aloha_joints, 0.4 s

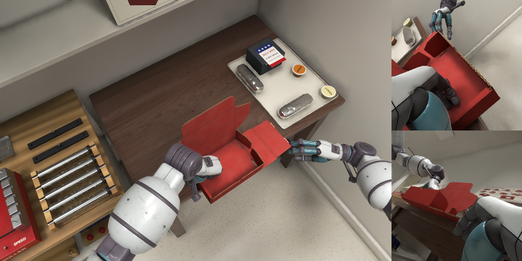R joints 6 26 16 53 130 -87 -121, 460 -438 686, 55 67 -50, 31 39 87, 62, tips 22 17 153, 30 99 155, 6 99 155. L joints 53 26 -72 97 53 -68 -31, 545 -49 785, 14 27 -95, 3 96 28, 62, tips 21 -17 153, 30 -99 154, 5 -99 154. Torso joints 558. Base. Camera 263 86 1754, 42 -20 -89, -51 -86 -5
[0.930, 0.449, -1.261, 1.699, 0.932, -1.194, -0.543, 0.52, 0.021, -0.017, 0.153, 0.030, -0.099, 0.154, 0.005, -0.099, 0.154, 0.097, 0.459, 0.275, 0.917, 2.278, -1.527, -2.112, 0.52, 0.022, 0.017, 0.153, 0.030, 0.099, 0.155, 0.006, 0.099, 0.155, 0.558, 0.000, 0.000, 0.000]

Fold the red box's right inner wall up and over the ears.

[0.928, 0.441, -1.273, 1.689, 0.908, -1.196, -0.534, 0.61, 0.021, -0.016, 0.153, 0.030, -0.120, 0.154, 0.005, -0.099, 0.154, 0.027, 0.445, 0.277, 1.097, 2.272, -1.425, -2.036, 0.52, 0.022, 0.017, 0.153, 0.030, 0.100, 0.154, 0.006, 0.099, 0.155, 0.557, 0.000, 0.000, 0.000]
